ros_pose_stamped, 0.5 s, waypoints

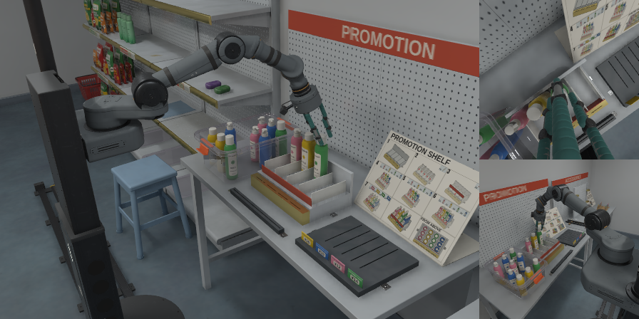R 762 -257 222, 36 -15 -92, 8 -98 19, 42. Base. Camera -271 -1465 944, 44 78 -45, 86 -51 -5
pose: {position: {x: 0.7618, y: -0.2572, z: 0.2222}, orientation: {x: 0.978, y: 0.059, z: 0.179, w: 0.086}}
gripper: {position: 0.0422}
base: {forward: 0.0000, left: 0.0000, turn_left: 0.000}

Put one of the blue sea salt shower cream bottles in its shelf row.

pose: {position: {x: 0.7618, y: -0.2574, z: 0.2281}, orientation: {x: 0.978, y: 0.059, z: 0.179, w: 0.086}}
gripper: {position: 0.0529}
base: {forward: 0.0000, left: -0.0001, turn_left: 0.000}
